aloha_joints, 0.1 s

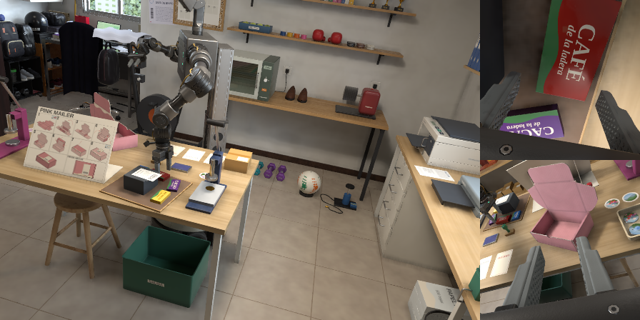R joints -5 66 16 127 -53 25 75, 410 -299 368, 34 87 -35, 89 -42 -19, 34. L joints 68 84 -116 101 -46 -12 -117, 264 597 53, -5 5 -100, -65 -76 0, 78. Torso joints 824. Base. Camera 413 2226 914, -28 -86 -42, -96 25 13
[1.188, 1.462, -2.029, 1.755, -0.806, -0.212, -2.043, 0.71, -0.085, 1.147, 0.273, 2.212, -0.933, 0.439, 1.312, 0.31, 0.824, 0.000, 0.000, 0.000]

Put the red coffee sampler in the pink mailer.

[1.111, 1.429, -2.057, 1.691, -0.672, -0.187, -2.075, 0.71, -0.089, 1.146, 0.277, 2.214, -0.933, 0.438, 1.313, 0.31, 0.824, 0.000, 0.000, 0.000]
